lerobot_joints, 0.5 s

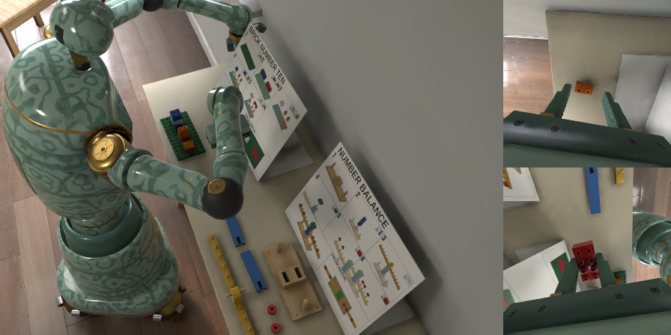R joints 123 60 -102 131 -112 106 -51, 402 -236 185, 0 0 -100, -100 5 0, 31. L joints 104 24 -112 58 126 -85 41, 650 224 41, 1 1 -100, -27 -96 -1, 55. Torso joints 225. Base. Camera 66 -1109 1374, 25 54 -80, 90 -44 -2
{"right_j1.pos": 123.5, "right_j2.pos": 59.7, "right_j3.pos": -101.9, "right_j4.pos": 130.9, "right_j5.pos": -112.4, "right_j6.pos": 106.0, "right_j7.pos": -50.6, "right_grip.pos": 28, "left_j1.pos": 103.5, "left_j2.pos": 23.9, "left_j3.pos": -111.7, "left_j4.pos": 57.8, "left_j5.pos": 126.1, "left_j6.pos": -85.3, "left_j7.pos": 41.1, "left_grip.pos": 50, "t1.pos": 224.6, "forward.pos": 0.0, "left.pos": 0.0, "turn_left.pos": 0.0}

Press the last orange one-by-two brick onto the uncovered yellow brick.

{"right_j1.pos": 123.4, "right_j2.pos": 59.7, "right_j3.pos": -101.9, "right_j4.pos": 130.9, "right_j5.pos": -112.4, "right_j6.pos": 105.9, "right_j7.pos": -50.5, "right_grip.pos": 0, "left_j1.pos": 102.5, "left_j2.pos": 23.2, "left_j3.pos": -113.8, "left_j4.pos": 55.3, "left_j5.pos": 126.8, "left_j6.pos": -82.6, "left_j7.pos": 39.8, "left_grip.pos": 50, "t1.pos": 225.1, "forward.pos": 0.2, "left.pos": 0.1, "turn_left.pos": 0.0}
